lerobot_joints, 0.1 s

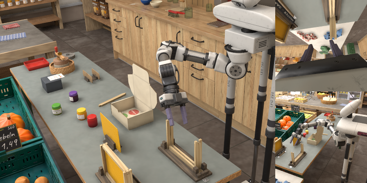R joints 50 102 -81 109 -66 55 148, 740 186 235, 19 61 -77, -98 7 -19, 56. Torso joints 669. Base. Camera 1434 1174 988, -41 -79 -45, -87 49 -7
{"j1.pos": 50.0, "j2.pos": 102.0, "j3.pos": -81.0, "j4.pos": 109.2, "j5.pos": -66.3, "j6.pos": 55.3, "j7.pos": 148.0, "grip.pos": 51, "t1.pos": 668.9, "forward.pos": 0.0, "left.pos": 0.0, "turn_left.pos": 0.0}

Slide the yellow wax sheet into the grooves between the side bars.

{"j1.pos": 51.1, "j2.pos": 109.1, "j3.pos": -83.0, "j4.pos": 104.6, "j5.pos": -68.7, "j6.pos": 62.2, "j7.pos": 144.7, "grip.pos": 29, "t1.pos": 668.8, "forward.pos": 0.0, "left.pos": 0.1, "turn_left.pos": 0.0}
